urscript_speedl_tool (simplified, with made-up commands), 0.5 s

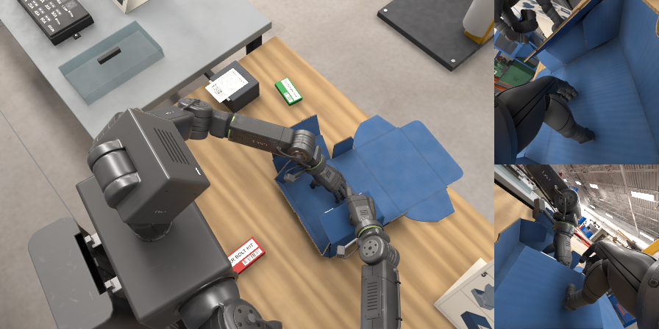R 220 1124 426, -6 89 45, -12 -45 88, 29, tips 13 11 91, 13 69 91, 5 36 62, -8 33 55, -18 33 50. L 177 1221 500, 1 100 0, -85 1 52, 68, tips 12 2 104, 17 -78 105, 3 -79 104, -10 -80 102, -23 -81 89. Base. Camera 2034, -4 90 44, 100 4 0

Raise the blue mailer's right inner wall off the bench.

right: speedl(in_tool([-0.057, -0.077, -0.139, 0.40, 0.00, -0.02]), a=5)
right: rq_move(195)
right: set_thumb([0.001, 0.018, 0.000])
right: set_index([0.001, -0.015, 0.000])
right: set_middle([0.000, 0.000, 0.000])
right: set_ring([0.000, 0.000, 0.000])
right: set_little([0.000, 0.000, 0.000])
left: speedl(in_tool([0.000, 0.000, 0.000, 0.00, 0.00, 0.00]), a=5)
left: rq_move(46)
left: set_thumb([0.000, 0.000, 0.000])
left: set_index([0.000, 0.000, 0.000])
left: set_middle([0.000, 0.000, 0.000])
left: set_ring([0.000, 0.000, 0.000])
left: set_little([0.000, 0.000, 0.000])
set_base([0.000, 0.000, 0.000])
